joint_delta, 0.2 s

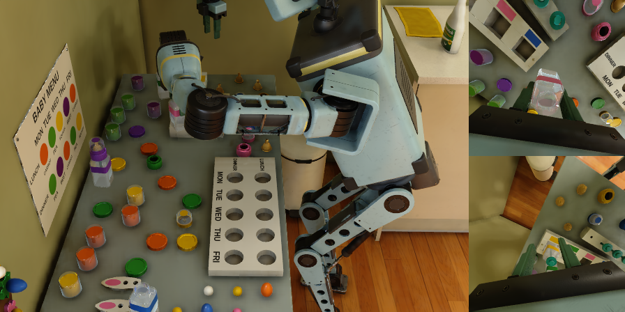R joints 127 50 -81 98 98 -105 -1, 513 -287 197, 0 -1 -100, -77 64 -1, 45. L joints 127 30 -88 94 -81 96 -72, 520 126 151, 0 0 -100, -68 74 0, 47. Torso joints 394. Base. Camera 92 1408 1050, 15 -76 -63, -98 -20 0

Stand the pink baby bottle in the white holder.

R497526504523504494498500 L491417504435490498438489 B500500500
